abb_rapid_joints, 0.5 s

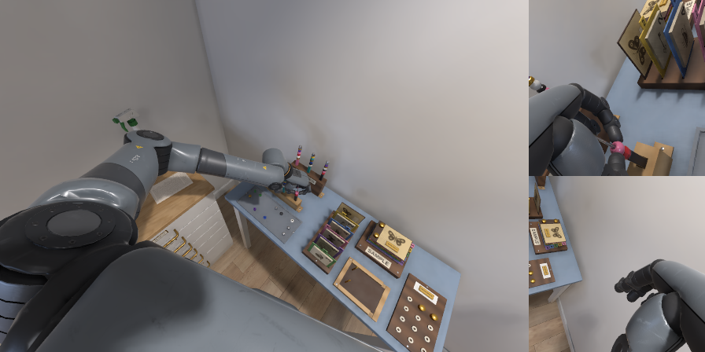R joints 62 138 -79 68 -43 86 112, 253 -681 1362, -25 -12 -96, 93 24 -28, 96, tips 17 -13 122, 29 106 123, 6 107 125, -18 107 121. L joints 53 49 -84 96 60 -28 6, 549 54 904, 1 0 -100, -49 87 0, 3, tips 17 -32 107, 25 -57 109, 6 -45 65, -13 -42 58. Torso joints 812. Base. Head 22 53. Camera 119 28 1559, 56 22 -80, 37 -93 0
T_ROB_R: MoveAbsJ [61.7,138.2,-79.0,67.9,-42.9,86.2,112.1], vmax, fine, tool0;
T_ROB_R: g_MoveTo 96.0;
T_ROB_R: Set_thumb [16.8,-12.7,121.9];
T_ROB_R: Set_index [29.1,106.0,123.5];
T_ROB_R: Set_middle [5.6,107.0,124.6];
T_ROB_R: Set_ring [-18.0,106.8,121.1];
T_ROB_L: MoveAbsJ [52.7,48.7,-83.9,96.4,59.7,-27.5,6.0], vmax, fine, tool0;
T_ROB_L: g_MoveTo 2.7;
T_ROB_L: Set_thumb [17.4,-32.0,107.2];
T_ROB_L: Set_index [24.9,-57.5,108.8];
T_ROB_L: Set_middle [5.6,-44.9,64.8];
T_ROB_L: Set_ring [-13.5,-42.4,57.6];
Set_torso [812.5];
Set_base [0.0,0.0,0.0];
Set_head [21.8,52.9];

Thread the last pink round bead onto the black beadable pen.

T_ROB_R: Set_index [29.1,105.9,123.5];
T_ROB_L: g_MoveTo 4.5;
T_ROB_L: Set_thumb [17.4,-30.9,107.2];
T_ROB_L: Set_index [24.9,-58.5,108.7];
T_ROB_L: Set_middle [5.6,-44.9,64.7];
T_ROB_L: Set_ring [-13.4,-42.4,57.5];
